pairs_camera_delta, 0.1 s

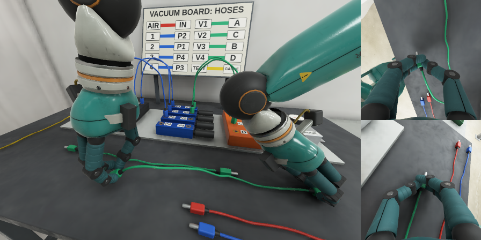R 259 125 247, 69 69 22, 19 12 -97, 0, tips 0 -6 143, 12 -2 142, -12 14 147. L -118 84 231, -18 87 46, 47 -34 82, 0, tips 0 9 144, 12 2 143, -12 -13 148. Base. Head 0 29. Camera 245, 0 -88 -48

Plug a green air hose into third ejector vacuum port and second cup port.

R: position x=-1 y=-5 z=-4 rotation rx=+0.3 ry=-0.8 rz=+1.5 thumb thumb_x=+0 thumb_y=+25 thumb_z=-17 index index_x=+0 index_y=-13 index_z=-8 middle middle_x=+0 middle_y=-30 middle_z=-15 | L: position x=+0 y=+0 z=+0 grip=+1 thumb thumb_x=+0 thumb_y=-11 thumb_z=-5 index index_x=+0 index_y=+2 index_z=-1 middle middle_x=+0 middle_y=+18 middle_z=-7 | base forward=+0 left=+0 turn_left=+0.0
